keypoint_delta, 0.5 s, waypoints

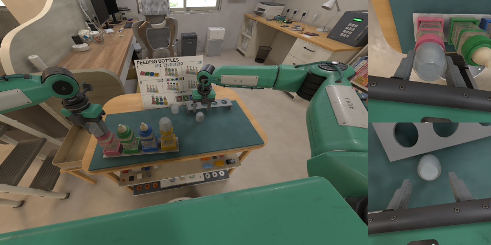R 97 484 507, 0 100 1, 100 0 10, 67. L -347 399 294, 0 100 -7, 100 0 -6, 51. Base. Camera 1285, 0 76 65, 100 0 0

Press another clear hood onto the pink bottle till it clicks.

R500501501500501500500500500 L499516502491500497513500495 B500500500
